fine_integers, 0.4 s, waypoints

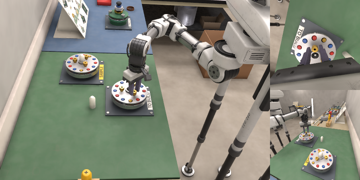R 617 8 955, 0 0 -100, 76 64 0, 29. Base. Camera 743 895 1729, -11 -75 -65, -99 7 8
61709,814,95456,-13238,-28457,4,2858,0,0,0

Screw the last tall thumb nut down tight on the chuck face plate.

61590,791,95490,522,-31385,11,2858,-18,-15,-1
